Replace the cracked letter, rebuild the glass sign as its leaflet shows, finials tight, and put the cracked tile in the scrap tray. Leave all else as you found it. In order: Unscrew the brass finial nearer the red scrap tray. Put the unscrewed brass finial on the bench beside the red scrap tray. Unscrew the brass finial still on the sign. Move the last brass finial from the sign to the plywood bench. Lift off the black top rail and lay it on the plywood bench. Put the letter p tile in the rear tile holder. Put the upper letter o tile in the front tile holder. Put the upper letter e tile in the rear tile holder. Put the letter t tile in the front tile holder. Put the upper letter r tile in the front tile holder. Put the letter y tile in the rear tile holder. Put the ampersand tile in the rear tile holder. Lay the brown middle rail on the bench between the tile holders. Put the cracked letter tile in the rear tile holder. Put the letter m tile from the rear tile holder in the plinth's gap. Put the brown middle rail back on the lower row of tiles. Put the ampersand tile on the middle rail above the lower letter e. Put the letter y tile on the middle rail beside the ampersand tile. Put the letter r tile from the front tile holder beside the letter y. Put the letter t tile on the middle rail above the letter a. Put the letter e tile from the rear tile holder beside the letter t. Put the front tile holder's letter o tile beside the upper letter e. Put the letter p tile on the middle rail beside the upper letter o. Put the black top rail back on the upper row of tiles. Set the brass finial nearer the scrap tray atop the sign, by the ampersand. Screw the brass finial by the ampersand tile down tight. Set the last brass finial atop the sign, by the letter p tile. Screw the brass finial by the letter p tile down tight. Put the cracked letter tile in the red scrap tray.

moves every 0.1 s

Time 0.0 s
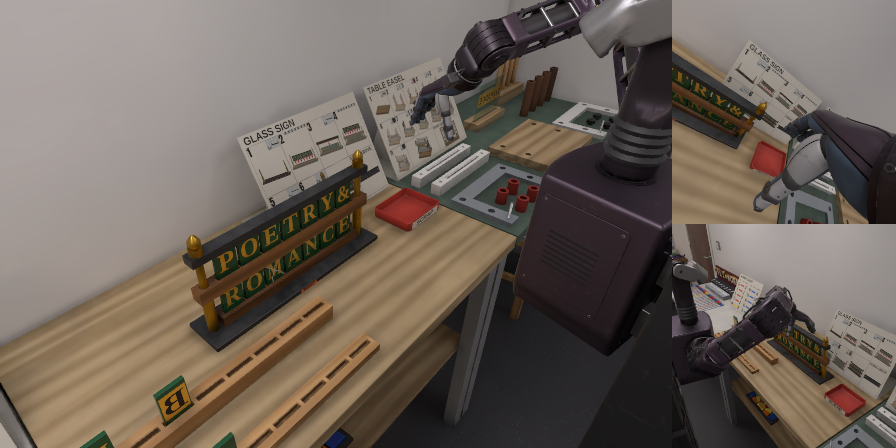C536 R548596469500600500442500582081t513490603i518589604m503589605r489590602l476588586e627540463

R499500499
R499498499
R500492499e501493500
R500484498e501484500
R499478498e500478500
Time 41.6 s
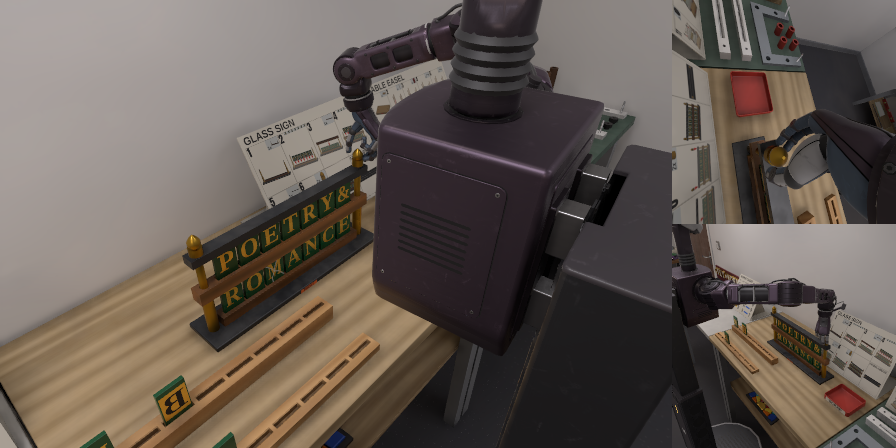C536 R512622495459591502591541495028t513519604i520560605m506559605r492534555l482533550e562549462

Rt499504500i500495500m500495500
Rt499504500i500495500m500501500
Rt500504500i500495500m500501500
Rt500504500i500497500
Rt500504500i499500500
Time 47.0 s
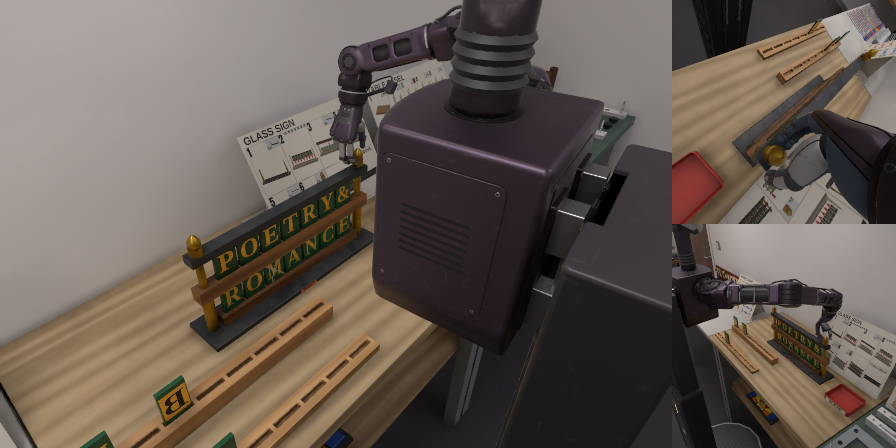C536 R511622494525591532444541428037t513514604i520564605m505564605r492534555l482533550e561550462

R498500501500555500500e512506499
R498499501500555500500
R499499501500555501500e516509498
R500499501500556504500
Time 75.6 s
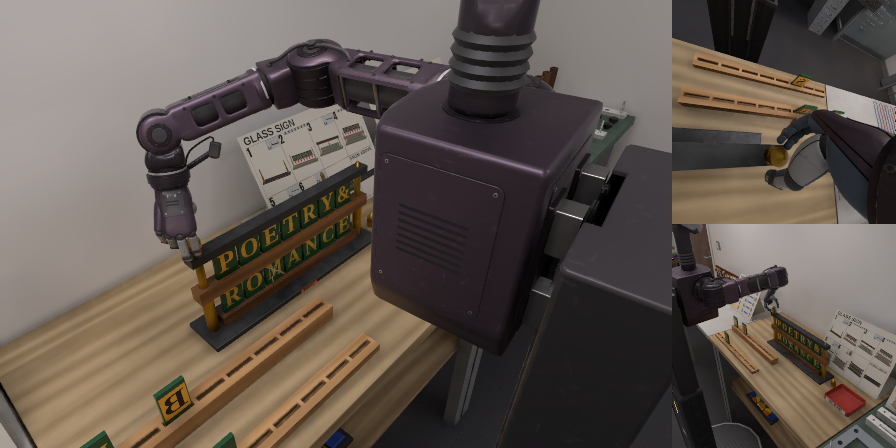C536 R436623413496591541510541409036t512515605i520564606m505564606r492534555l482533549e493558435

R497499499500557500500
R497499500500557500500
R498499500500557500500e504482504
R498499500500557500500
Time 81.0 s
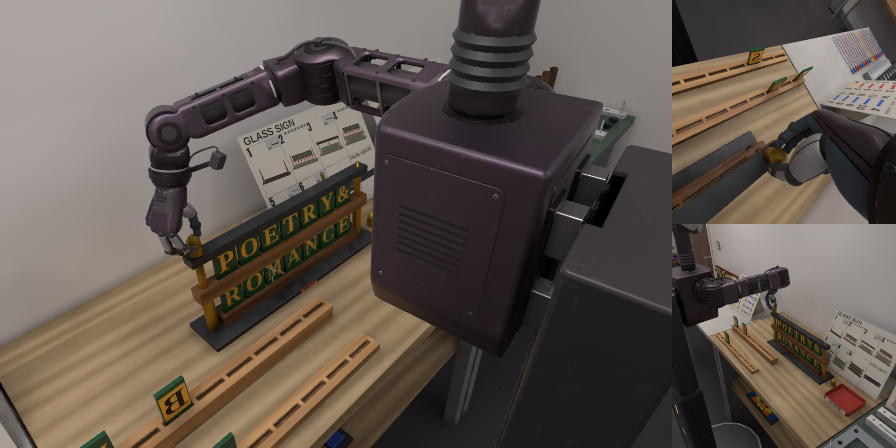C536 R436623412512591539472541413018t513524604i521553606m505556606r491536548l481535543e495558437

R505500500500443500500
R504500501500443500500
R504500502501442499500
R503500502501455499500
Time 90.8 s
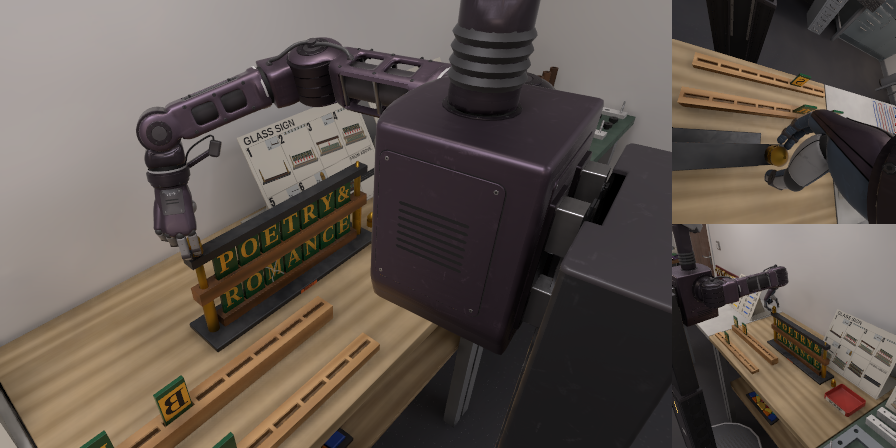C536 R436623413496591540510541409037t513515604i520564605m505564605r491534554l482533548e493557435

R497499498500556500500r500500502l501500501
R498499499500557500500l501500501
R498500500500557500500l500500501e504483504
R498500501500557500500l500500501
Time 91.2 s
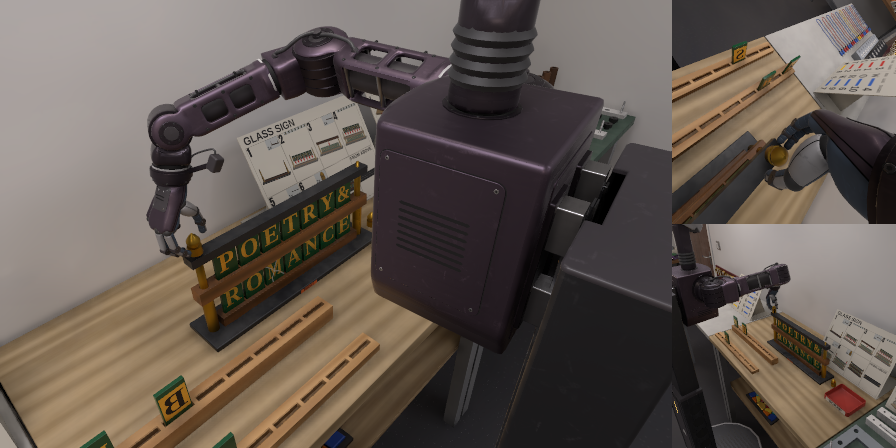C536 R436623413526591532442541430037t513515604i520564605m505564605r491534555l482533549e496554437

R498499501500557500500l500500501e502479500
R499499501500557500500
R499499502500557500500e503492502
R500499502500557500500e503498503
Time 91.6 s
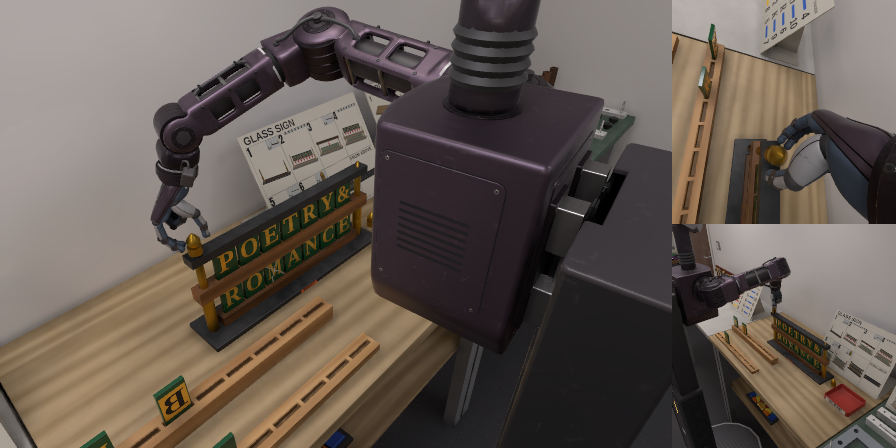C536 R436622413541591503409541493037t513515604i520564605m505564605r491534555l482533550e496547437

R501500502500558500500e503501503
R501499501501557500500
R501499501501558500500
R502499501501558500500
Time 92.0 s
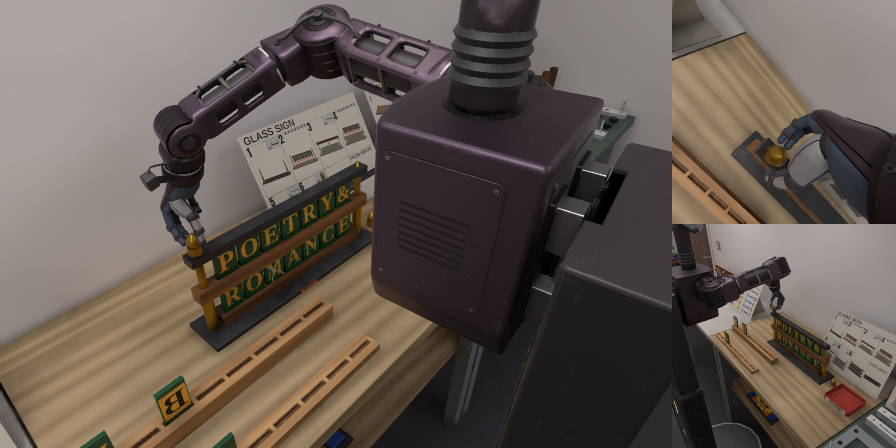C536 R436622414531591473432541561037t513515604i520564605m505564605r491534555l482533550e496547437

R503500500500558500500e495494493
R504500500500557500500
R504500499500557500500e493494490
R503499499501557500500e492494488
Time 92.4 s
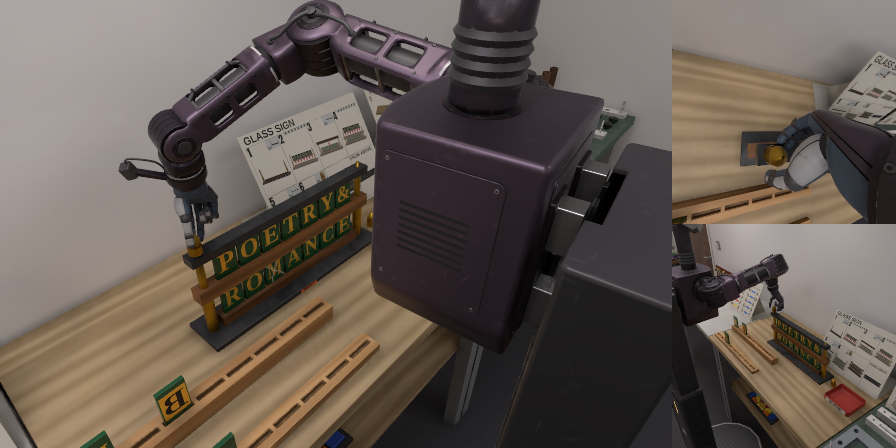C536 R436623414502591459497541591037t513515604i520564605m505564605r491534555l482533550e494545434

R503499498501557500500
R503499497500557500500e492499490
R504500497500557500500
R503500497500553499500e492495487
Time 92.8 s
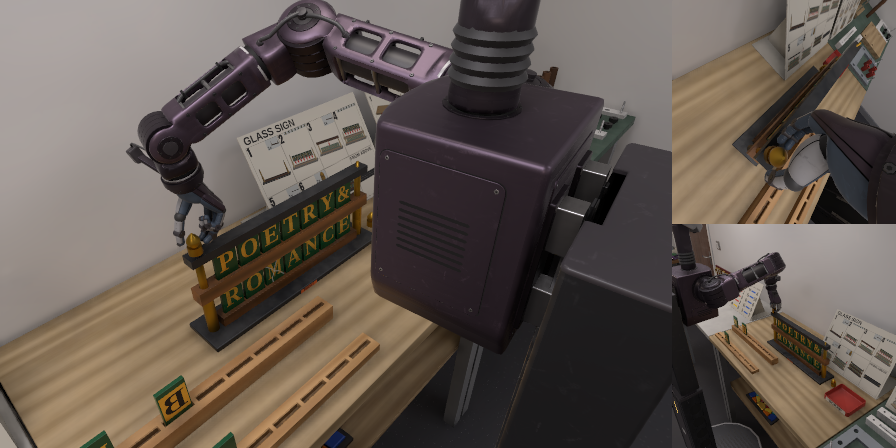C536 R437623414471591470563541565037t513515604i520564605m505564605r491534555l482533550e491544430

R502500497500535499500
hold
hold
hold
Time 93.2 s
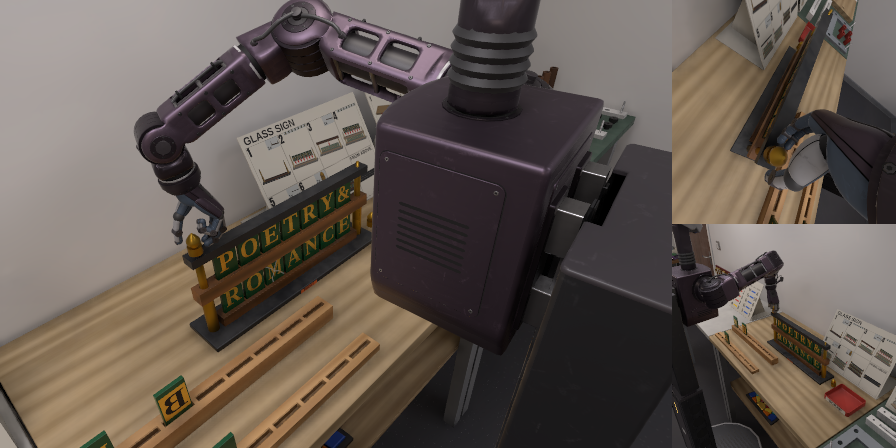C536 R436622413466591477576541551037t513515604i520564605m505564605r491534555l482533550e490542428

Rt500505500i500495500m500495500
hold
Ri500495500m500495500
Rt500504500i500495500m500495500
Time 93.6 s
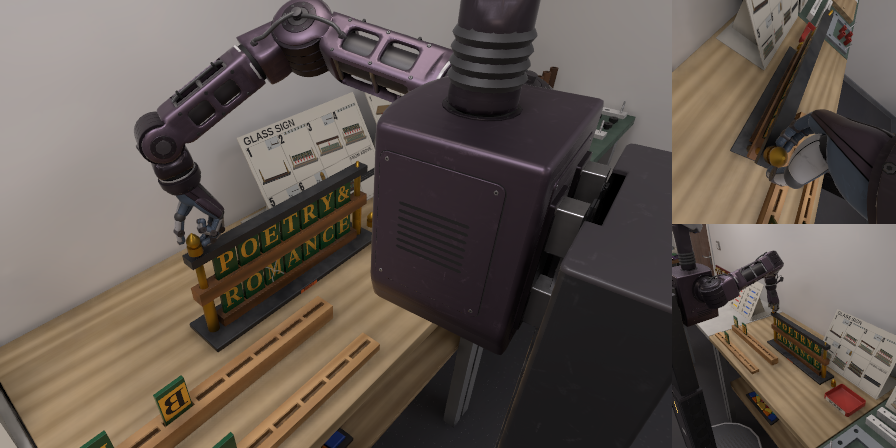C536 R436623413466591477576541551027t513519604i520559605m505559605r491534555l482533550e490543428

Rt500504500i500495500m500495500
Rt500504500i500495500m500495500
Rt500504500i500495500m500501500
Rt500499500i500495500
R499500499500488500500t500501500i500499500m500498500e500497499
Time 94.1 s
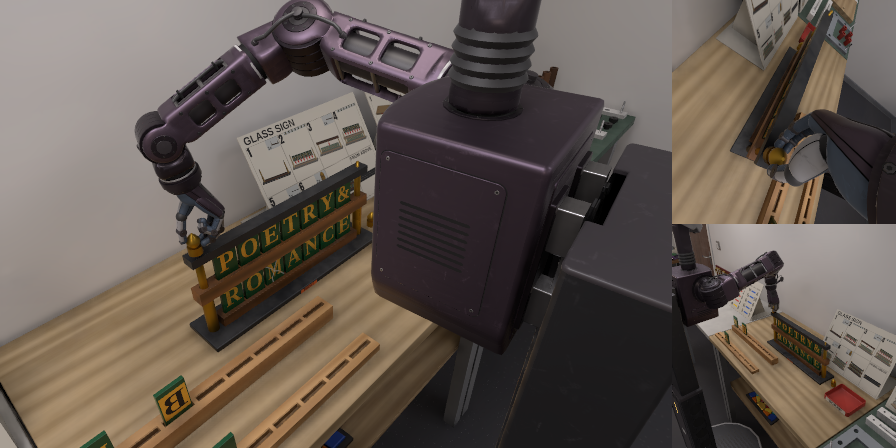C536 R437622414467591477576541551022t513521605i520555606m505557605r491534555l482533550e490542428

R498500500500467500500t501510497i499495498m500494498r500500499
R498500500500450501500t502518495i499492497m500490497r500500497l501500498
R497500500500444501500t501517495i499491497
R497500499500443500500t500515496e506499508
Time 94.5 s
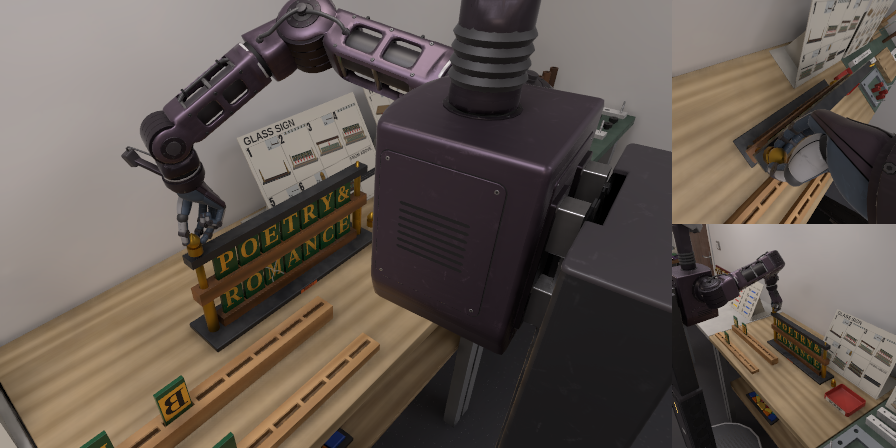C536 R436622414485591462534541585019t514523604i520554605m506556606r491534553l482533548e492542430

R497500498500443500500t500517495m499489496r500500498l501500498e508505512
R497499497500444500500t500518494i498491497r500500498
R497500496500444501500t500520493i498490497m499488495r500500498l500500498
R498500496500443501500t500521493i498489497m500487495r500500498l500500498e510515515
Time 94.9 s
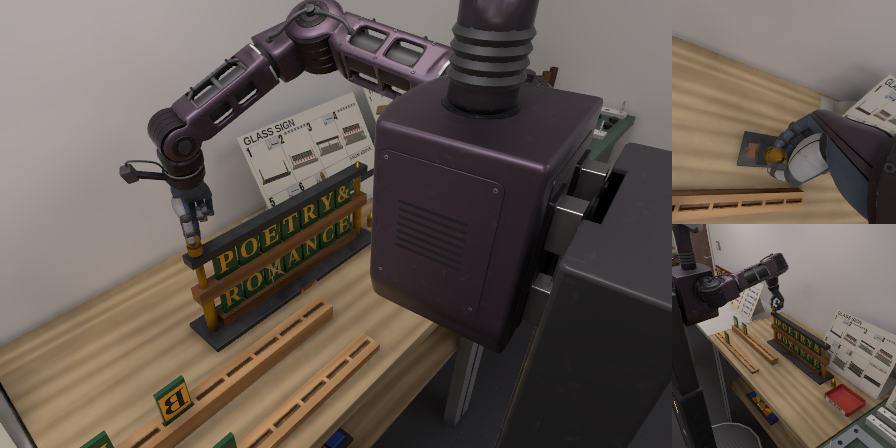C536 R436622414517591463463541584019t514524604i520554605m505556606r492534551l483533546e495544435

R499500495500442500500r500500498e509515513
R499500495499442500500i498489496r500501498l500501498e507514510
R500500495499443500500e505511507
R501500495499443500500e503511505
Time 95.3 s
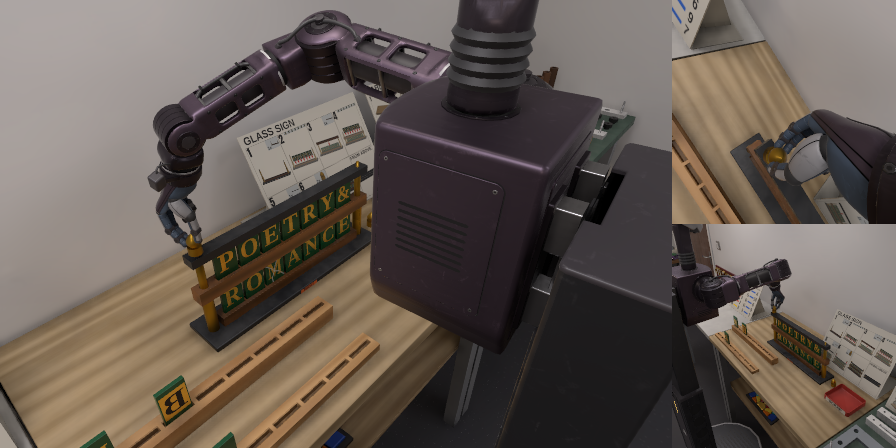C536 R435622413538591487414541530019t514524604i520554605m505556606r492534549l482534544e497549439

R502500495500444500500t499520493m500487494r500501498l500501499
R502500495500444500500
R503500496500442499500
R504500497500443499500
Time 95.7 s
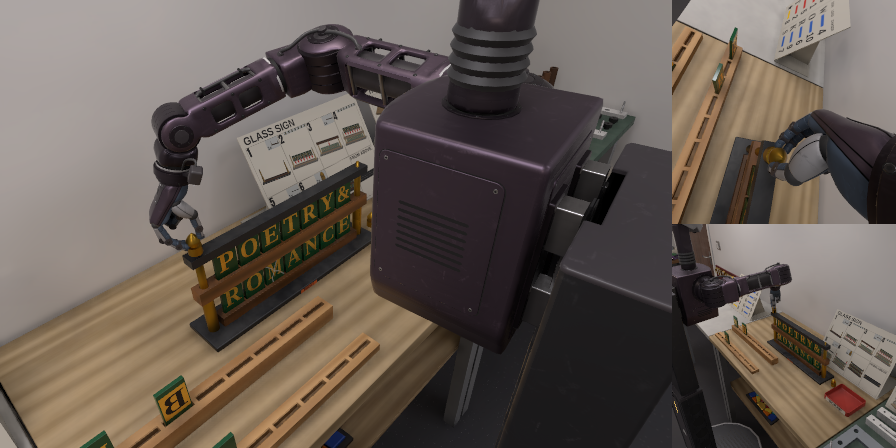C536 R436622413536591519418541460019t513524604i520554605m505557606r492535547l482535543e498554439

R504500497500443499500e496511496
R504500498499443499500e493505493
R505500499500443499500e492503492
R505500499500442500500e492503492
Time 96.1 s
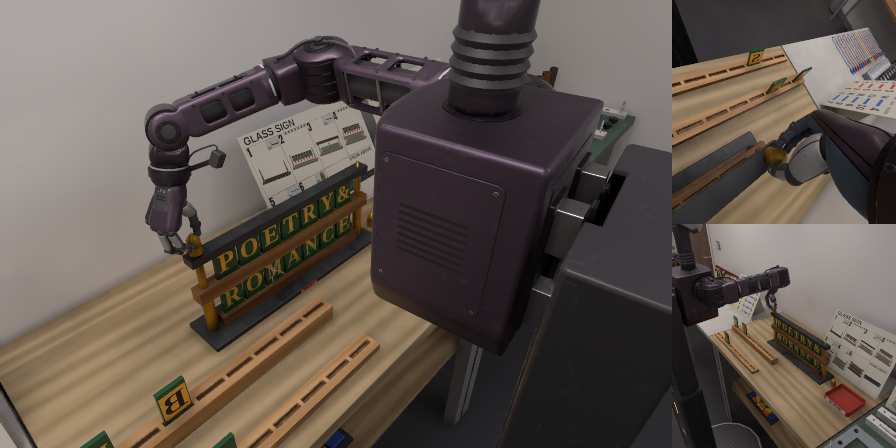C536 R436622413512591539472541413019t513524604i520554605m505557606r492535547l482535543e495557437

R505500500500442500500
R504500501500443499500
R504500501501443499500
R503500501501455500500
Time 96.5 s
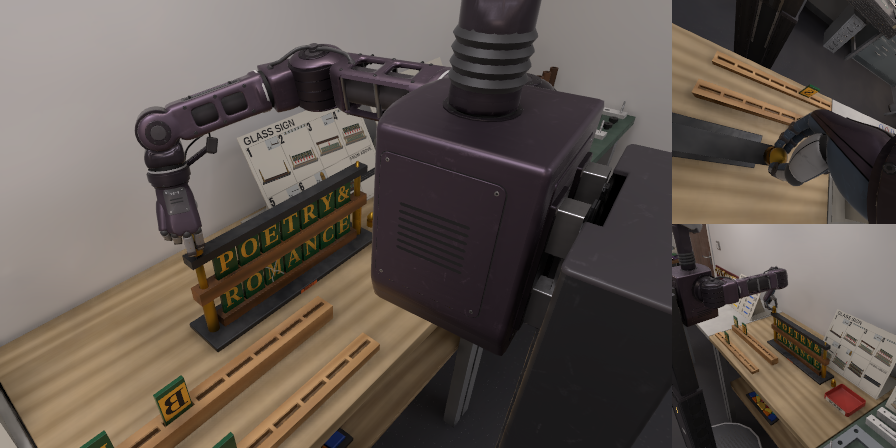C536 R437622413481591535543540420019t512524604i519554605m505557606r492535547l482535543e493560435

R501500500500476500500
hold
hold
R500500499501500500500
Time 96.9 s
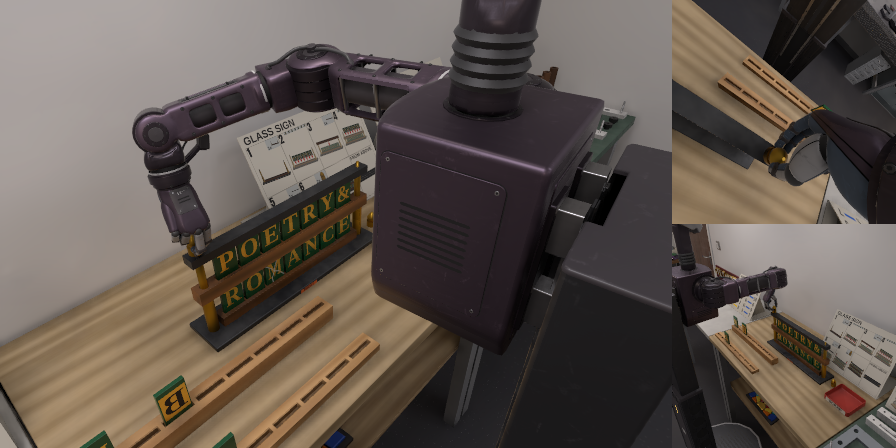C536 R437622413474592530559540430019t512524604i520554605m505557606r492535547l482535543e493559434

Rt500515495i499492498m500489496r500501500e499495499
Rt500505499i500497499m500496499
Rt500499500i500501500m500501500r500499500
Rt500497500i500504500m500504500r500499500
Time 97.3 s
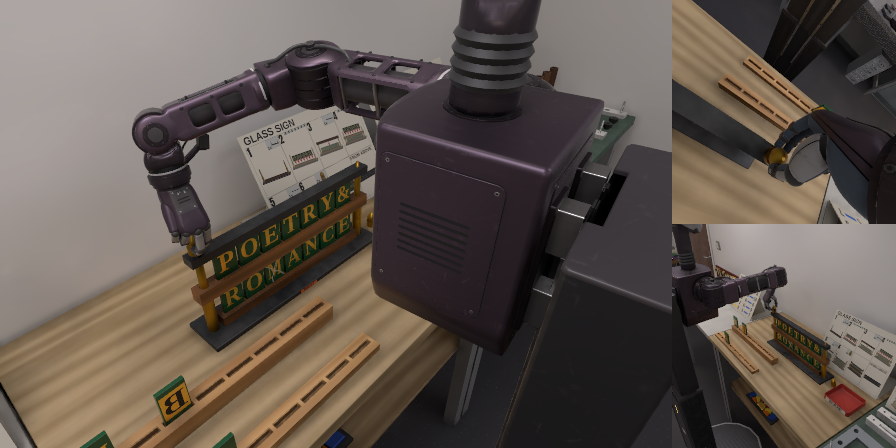C536 R437622413473591531560540431020t512523604i520555605m505557606r492536547l482535543e492558434

Rt500495500i500505500m500506500
Rt500492500i500509500m500508500r500500503l500500501
Rt500494500i500507500m500504500r500499503l500498505
Ri500504500r500499506l500499503
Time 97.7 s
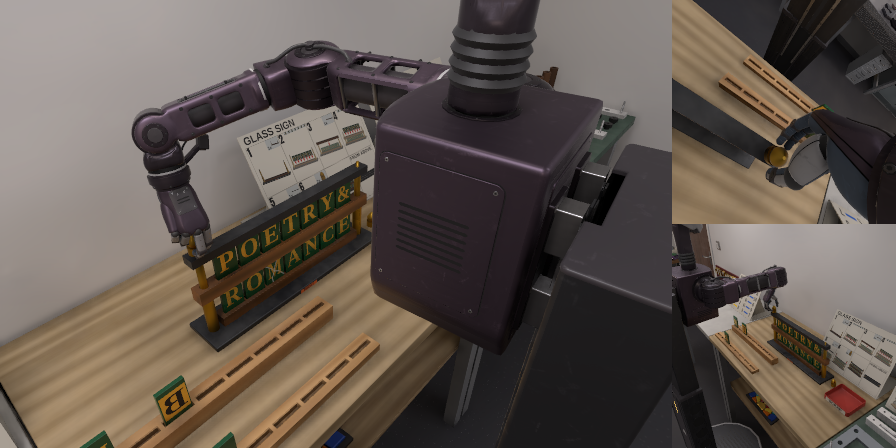C536 R436622413473591531560541431035t512516604i520563605m505564606r492535549l482534544e492558434

Rl501498503
Rl501499502
R500499499500504500500r500500502l501499502
R499499498500522500500r500500502e501496502
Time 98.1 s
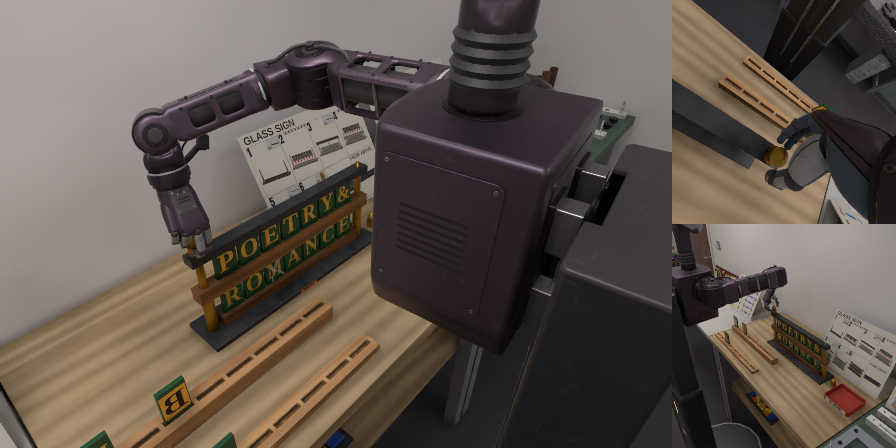C536 R436622413474591531558541430036t512515604i520564605m505564606r492534554l482532548e492558434

R498500498500543500500l500500501
R498499498500554500500l500500501
R498499498500556500500
R497499498500557500500
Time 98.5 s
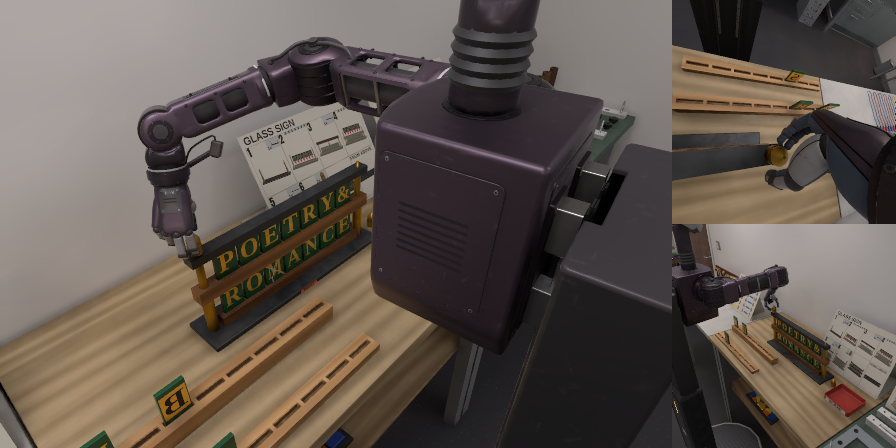C536 R436622413500591541501541409037t512515604i520564605m505564606r492534555l482532549e494557436

R497500499500557500500l500501501
R498500500500557500500e503481503
R498499501500558500500
R498499501500557500500
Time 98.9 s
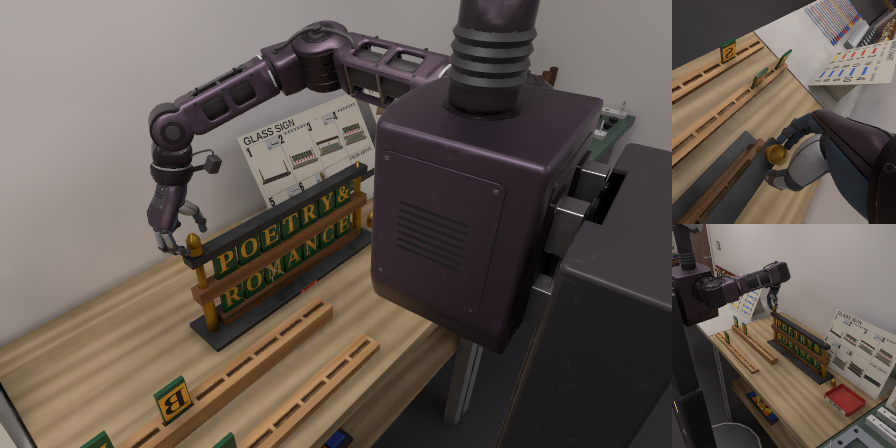C536 R436622413529591529435541436037t512515604i520564605m505564606r492534555l482533550e496551437

R499500501500557500500
R499500502500557500500e502492501
R500499502500558500500e502497502
R501499501500558500500
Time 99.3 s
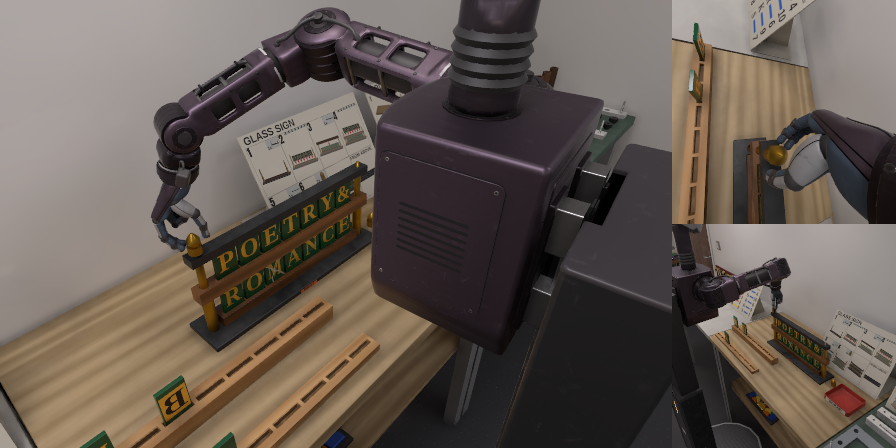C536 R436622414541591499409541502037t512515604i520564605m505564606r492534555l482533550e497548438

R501499501500557500500
R502499501501556500500e499501499
R502499501501558500500
R503500501500557500500
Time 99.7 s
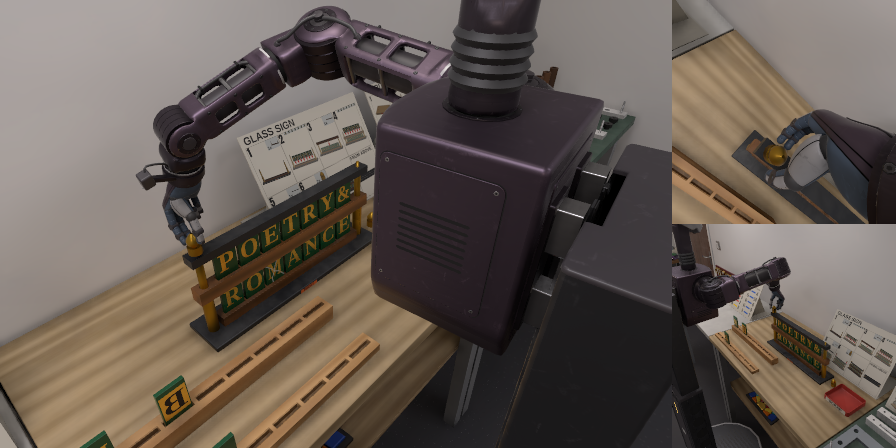C536 R436622414528591470438541567037t512515604i520564605m505564606r492534555l482533550e497547437

R503500500500558500500e493494491
R504500499501557500500
R503499498501556500500
R504499498500557500500e492500491
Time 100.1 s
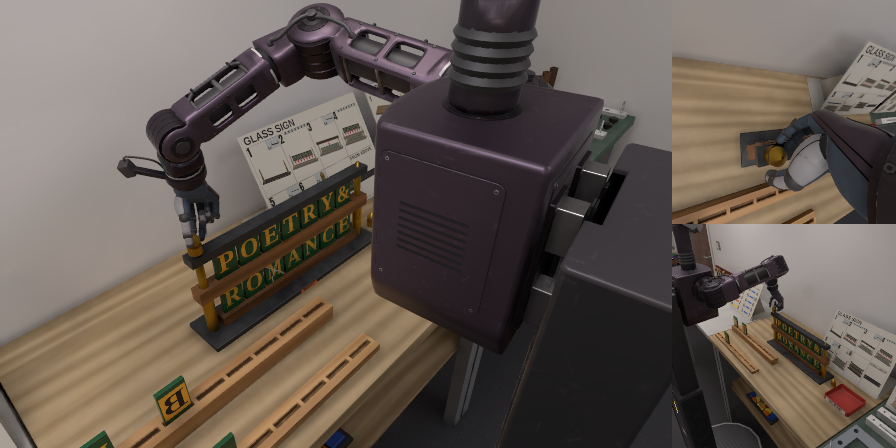C536 R436622414497591459505541591037t512515604i520564605m505564606r492534555l482533550e494546434

R503500497500557500500e491492486
R503500497500557500500
R503499496500554499500e491491485
R502499497500535499500e493489486
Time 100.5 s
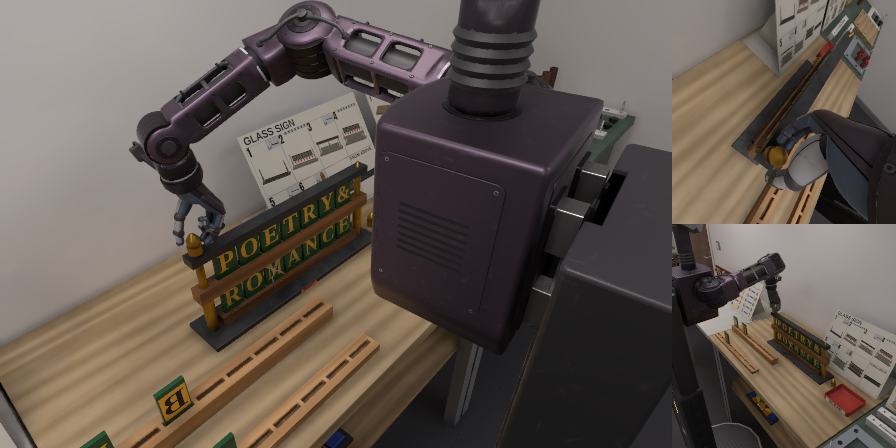C536 R437622413469591473569541560037t512515604i520564605m505564606r492534555l482533550e491544429

hold
hold
hold
Rt500505500i500495500m500494500
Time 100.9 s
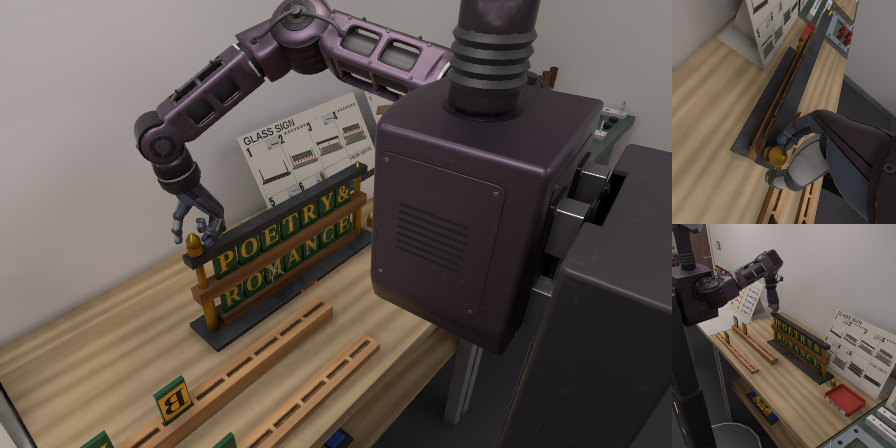C536 R436622413466591477576541551037t512515604i520564605m505564606r492534555l482533550e490541427

hold
Rt500505500i500495500m500494500
Rt500504500i500495500m500494500
Rt500504500i500495500m500494500
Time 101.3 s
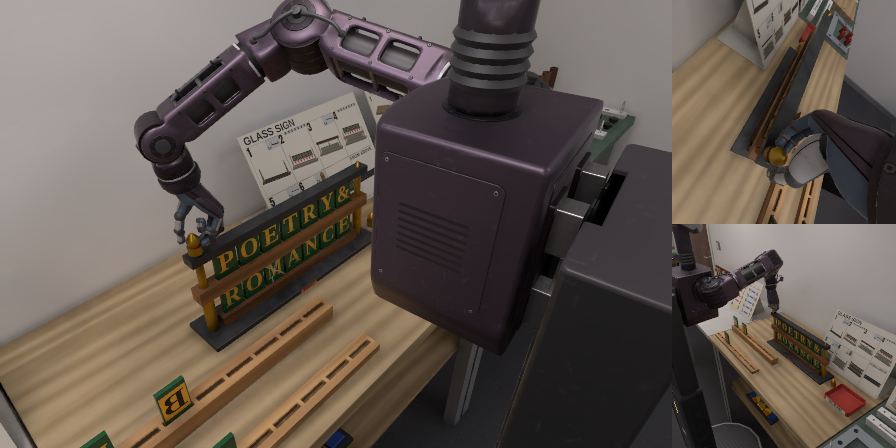C536 R436622413466591477576541551025t512520604i520558605m505558606r492534555l482533550e490541427

Rt500504500i500494500m500499499
Rt500504500i500494500
Rt500501500i500499500m500497499
Rt501509497i499495498m500493498r500500499l500500499
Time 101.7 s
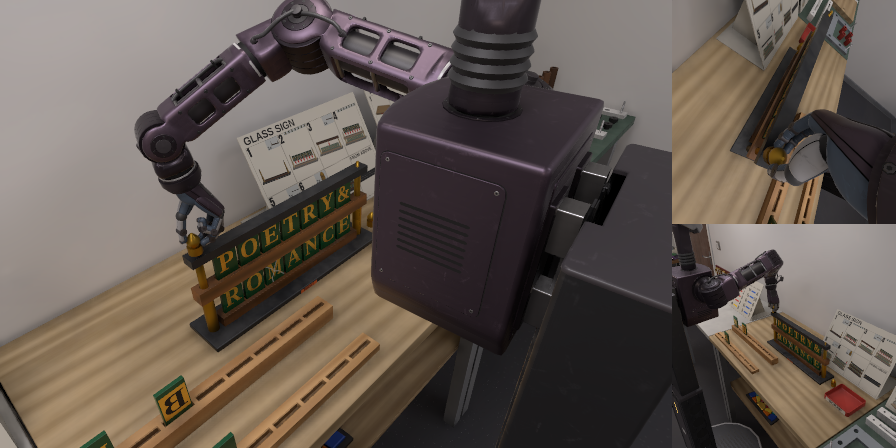C536 R437622414467591477576541551021t512522605i520555606m505556605r492534555l482533550e490541427

Rt502516495i498491497m500490497r500500497l500500498
R500500499500497500500t502522492i498488496m500487495
R499500499500478500500l501500498
R498500500500457501500r500500498l501500498
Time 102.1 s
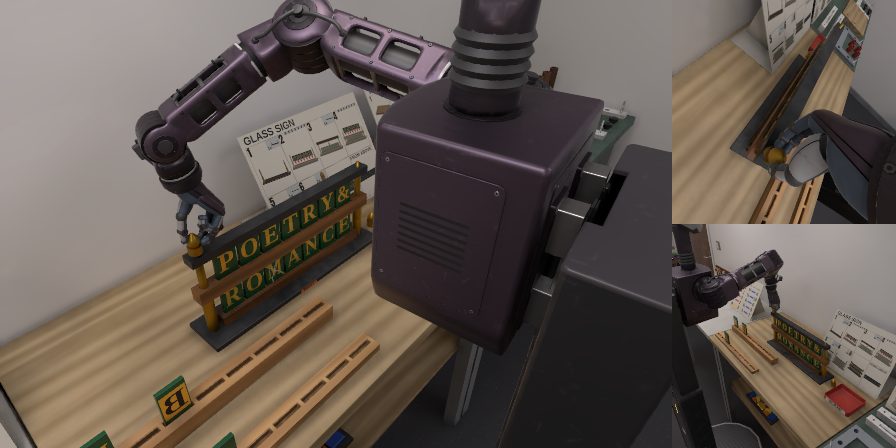C536 R437622414472591471564541565019t513524604i520554606m505556606r492534553l482533548e490541428

R497500500500446501500r500500498
R496500500500444501500r500500498l500500498e506499508
R496500499500444500500e507500509
R496500497500443500500r500500498l500500498e508508513
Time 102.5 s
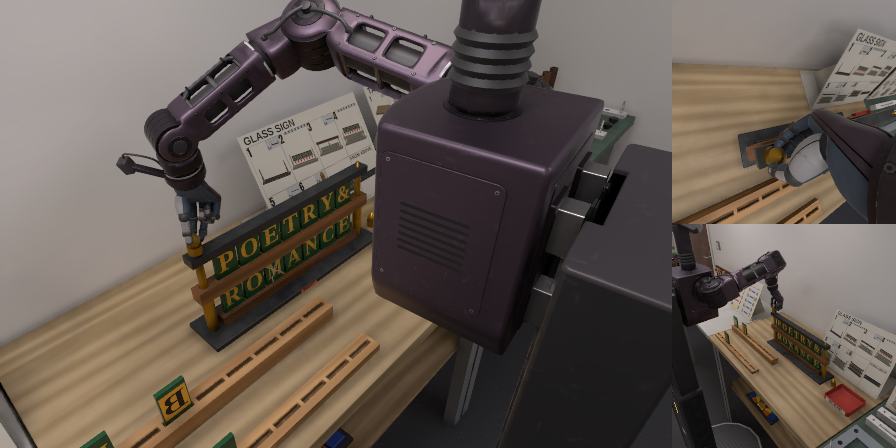C536 R436622414501591459498541591019t513524604i520554606m505556606r492534550l482533546e493541431

R497500497500443500500
R497500496499443501500e509514515
R498500495499443501500t501520493m500487495r500501498l500501498e510516515
R499500495499443501500e508514512
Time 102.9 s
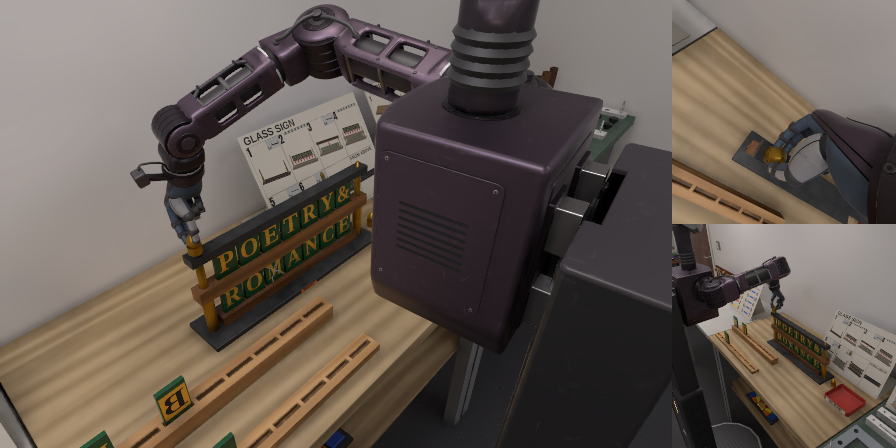C536 R436622414530591472433541562019t513524604i520554606m505556606r492534548l482534544e496547437

R499500494500443500500
R500500494500443500500
R501500494499443500500m499486494r499501499l500501500
R502500494499443500500e500513502
